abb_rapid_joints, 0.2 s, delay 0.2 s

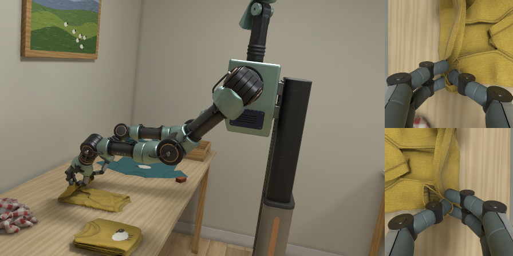R joints 34 -10 51 12 -56 -8, 694 -57 87, 46 35 -81, 87 2 50, 0, tips 0 -3 142, 12 3 144, -12 5 145. L joints 35 -9 52 14 -58 -9, 695 69 89, 45 -36 -82, -87 4 -50, 0, tips 0 7 143, 12 -8 145, -12 -8 145. Torso joints 824. Base. Camera 28 1360 646, 16 -97 -19, -98 -19 12
T_ROB_R: MoveAbsJ [34.4,-10.5,51.2,12.4,-56.3,-7.6], vmax, fine, tool0;
T_ROB_R: g_MoveTo 0.0;
T_ROB_R: Set_thumb [0.0,-3.4,142.3];
T_ROB_R: Set_index [11.5,2.5,144.1];
T_ROB_R: Set_middle [-11.5,4.7,145.0];
T_ROB_L: MoveAbsJ [34.6,-9.0,51.6,14.5,-57.5,-9.3], vmax, fine, tool0;
T_ROB_L: g_MoveTo 0.0;
T_ROB_L: Set_thumb [0.0,6.9,143.1];
T_ROB_L: Set_index [11.5,-7.7,145.4];
T_ROB_L: Set_middle [-11.5,-7.5,145.2];
Set_torso [824.2];
Set_base [0.0,0.0,0.0];

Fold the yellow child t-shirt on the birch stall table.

T_ROB_R: MoveAbsJ [35.6,-10.3,48.9,12.7,-55.3,-7.7], vmax, fine, tool0;
T_ROB_R: Set_thumb [0.0,14.3,131.9];
T_ROB_R: Set_index [11.5,-10.5,136.9];
T_ROB_R: Set_middle [-11.5,-11.7,136.7];
T_ROB_L: MoveAbsJ [35.8,-8.8,49.3,14.9,-56.6,-9.5], vmax, fine, tool0;
T_ROB_L: Set_thumb [0.0,0.0,140.0];
T_ROB_L: Set_index [11.5,-1.4,142.7];
T_ROB_L: Set_middle [-11.5,-1.6,142.8];
Set_base [-100.3,0.4,-0.1];
